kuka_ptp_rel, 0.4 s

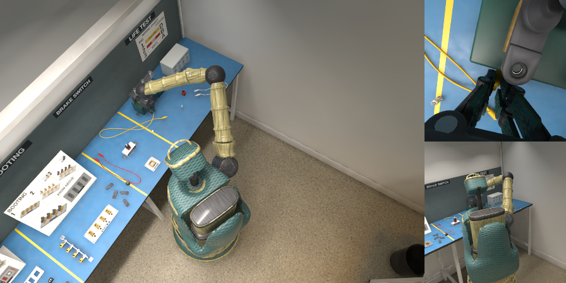R joints 132 26 47 102 -55 -67 33, 727 -87 58, -1 -1 -100, 36 -93 0, 12. Torso joints 464. Base. Camera -419 203 1847, 35 -25 -90, -59 -80 -1

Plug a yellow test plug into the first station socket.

PTP_REL {A1 0.05, A2 -0.13, A3 0.01, A4 -0.09, A5 0.01, A6 -0.07, A7 0.24}
GRIP(0.1)
